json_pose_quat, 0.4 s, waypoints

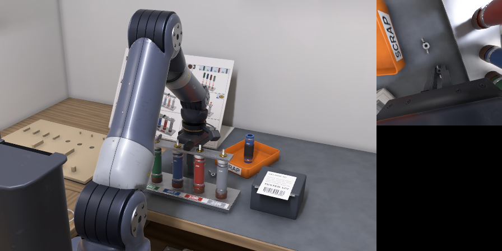R 532 31 16, 0 0 -100, -99 14 0, 13. Camera -504 -400 652, 84 36 -41, 40 -92 1
{"arm": {"position": [0.532, 0.031, 0.016], "rotation": [0.001, -0.654, 0.756, 0.001], "gripper": 0.013}}

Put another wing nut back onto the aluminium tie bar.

{"arm": {"position": [0.527, 0.031, 0.087], "rotation": [0.001, -0.801, 0.598, 0.001], "gripper": 0.000}}
